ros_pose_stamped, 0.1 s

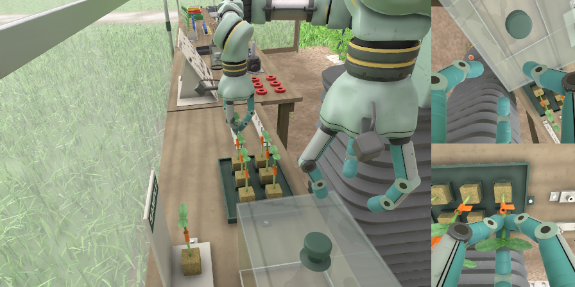R 436 -74 162, 0 0 -100, -52 -86 0, 0, tips 0 -7 147, 8 5 146, -7 4 147. L 346 335 289, 0 0 -100, 100 1 0, 54, tips 0 35 147, 30 -18 147, -31 -17 147. Base. Camera 520 596 539, -3 -84 -54, -99 8 -7
right_pose: {position: {x: 0.4359, y: -0.0737, z: 0.1615}, orientation: {x: 0.963, y: -0.269, z: -0.001, w: 0.002}}
right_gripper: {position: 0.0001}
right_thumb: {thumb_x: 0.0000, thumb_y: -0.0075, thumb_z: 0.1469}
right_index: {index_x: 0.0077, index_y: 0.0046, index_z: 0.1465}
right_middle: {middle_x: -0.0068, middle_y: 0.0038, middle_z: 0.1472}
left_pose: {position: {x: 0.3461, y: 0.3345, z: 0.2887}, orientation: {x: -0.703, y: -0.711, z: 0.001, w: 0.001}}
left_gripper: {position: 0.0539}
left_thumb: {thumb_x: 0.0000, thumb_y: 0.0347, thumb_z: 0.1468}
left_index: {index_x: 0.0301, index_y: -0.0177, index_z: 0.1469}
left_middle: {middle_x: -0.0308, middle_y: -0.0171, middle_z: 0.1470}
base: {forward: 0.0000, left: 0.0000, turn_left: 0.000}

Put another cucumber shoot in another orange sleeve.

right_pose: {position: {x: 0.4364, y: -0.0732, z: 0.1544}, orientation: {x: 0.954, y: -0.298, z: -0.030, w: -0.002}}
right_gripper: {position: 0.0000}
right_thumb: {thumb_x: 0.0000, thumb_y: -0.0042, thumb_z: 0.1449}
right_index: {index_x: 0.0030, index_y: 0.0021, index_z: 0.1439}
right_middle: {middle_x: -0.0011, middle_y: 0.0002, middle_z: 0.1442}
left_pose: {position: {x: 0.3461, y: 0.3348, z: 0.2886}, orientation: {x: -0.703, y: -0.711, z: 0.001, w: 0.001}}
left_gripper: {position: 0.0543}
left_thumb: {thumb_x: 0.0000, thumb_y: 0.0349, thumb_z: 0.1469}
left_index: {index_x: 0.0300, index_y: -0.0177, index_z: 0.1470}
left_middle: {middle_x: -0.0306, middle_y: -0.0171, middle_z: 0.1471}
base: {forward: 0.0001, left: 0.0001, turn_left: 0.000}
